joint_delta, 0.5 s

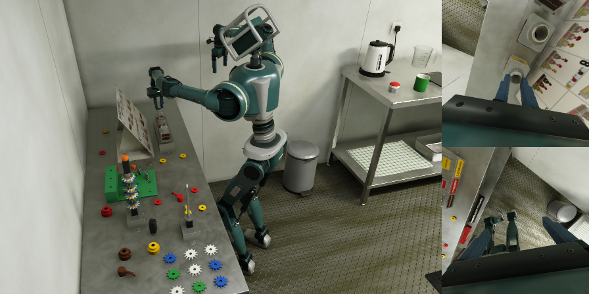R joints 128 59 -102 121 -63 98 -118, 345 -233 353, 0 0 -100, 0 -100 0, 110. L joints 91 2 -101 45 -81 83 9, 596 37 160, 0 0 -100, 54 84 0, 22. Torso joints 428. Base. Camera -648 1525 1157, 41 -72 -56, -87 -49 0

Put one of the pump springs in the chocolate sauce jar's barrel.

L548643502719499508601513
